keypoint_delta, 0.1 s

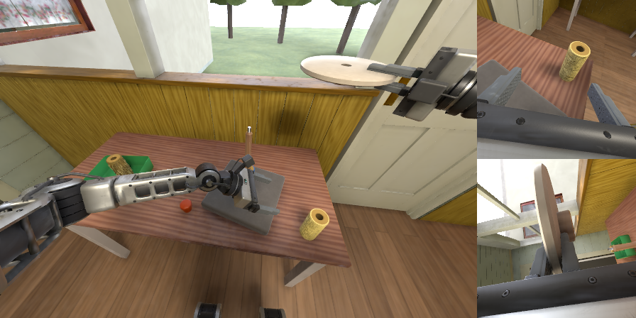R 287 109 372, -67 0 74, 0 100 0, 14. L 99 425 274, 86 50 6, 7 0 -100, 100. Base. Head 3 44. Camera 601, 0 70 71, 100 0 0

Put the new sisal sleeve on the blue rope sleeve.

R500499500500513500499485500 L547516496485499472517499472 B500500500 E501499
